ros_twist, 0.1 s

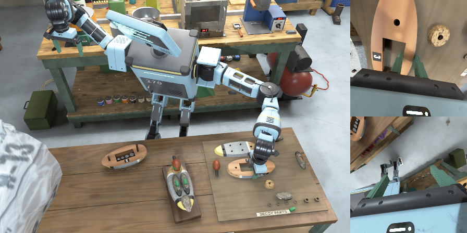R 308 -392 444, 0 0 -100, 0 -100 0, 110. L 483 573 28, 1 0 -100, 94 34 0, 28. Base. Camera 1264 416 1221, -65 -19 -74, -27 96 -1

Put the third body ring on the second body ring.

right_twist: {linear: {x: 0.000, y: 0.000, z: 0.000}, angular: {x: 0.00, y: 0.00, z: 0.00}}
right_gripper: {position: 0.110}
left_twist: {linear: {x: 0.001, y: 0.000, z: 0.186}, angular: {x: 0.00, y: 0.00, z: -0.32}}
left_gripper: {position: 0.023}
cmd_vel: {linear: {x: 0.000, y: 0.000}, angular: {z: 0.00}}
